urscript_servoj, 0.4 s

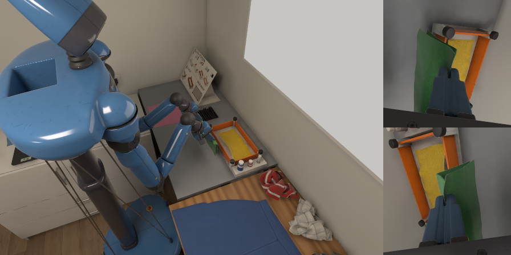R joints -29 6 121 -19 -96 -64, 512 -57 193, 57 -5 -82, -82 7 -58, 2. L joints -15 3 124 -6 -93 -82, 527 118 192, 57 -5 -82, 82 -7 57, 2. Torso joints 782. Base. Camera 80 -816 1133, 28 66 -70, 91 -42 -4
servoj([-0.5059, 0.0968, 2.1186, -0.3265, -1.6794, -1.1090]) # right
rq_move(249) # right
servoj([-0.2637, 0.0540, 2.1715, -0.0983, -1.6229, -1.4264]) # left
rq_move(249) # left
set_torso([0.782])
set_base([0.000, 0.000, 0.0000])

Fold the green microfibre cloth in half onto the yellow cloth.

servoj([-0.4009, 0.1315, 2.0509, -0.2923, -1.5708, -1.1821]) # right
rq_move(255) # right
servoj([-0.3098, 0.1423, 2.0391, -0.1366, -1.5297, -1.3873]) # left
rq_move(255) # left
set_base([0.000, 0.000, -0.0001])
